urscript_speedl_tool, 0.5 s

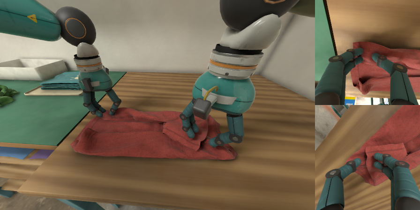R 107 199 158, 0 100 0, -75 0 66, 30, tips 0 -24 145, 12 23 146, -12 23 147. L -179 232 286, -1 100 0, 100 1 -6, 20, tips 0 19 145, 12 -18 147, -12 -18 147. Base. Head 6 36. Camera 255, 0 58 81, 100 0 0

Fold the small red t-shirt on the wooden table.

speedl(in_tool([-0.002, -0.008, -0.040, 0.00, 0.00, -0.20]), a=5) # right
rq_move(142) # right
set_thumb([0.000, -0.026, 0.000]) # right
set_index([0.000, 0.026, 0.001]) # right
set_middle([0.000, 0.026, 0.000]) # right
speedl(in_tool([-0.001, 0.010, -0.055, 0.00, 0.00, 0.00]), a=5) # left
rq_move(136) # left
set_thumb([0.000, 0.035, 0.002]) # left
set_index([0.000, -0.041, -0.002]) # left
set_middle([0.000, -0.037, -0.001]) # left
set_base([0.000, 0.000, 0.000])
set_head([0.00, 0.00])
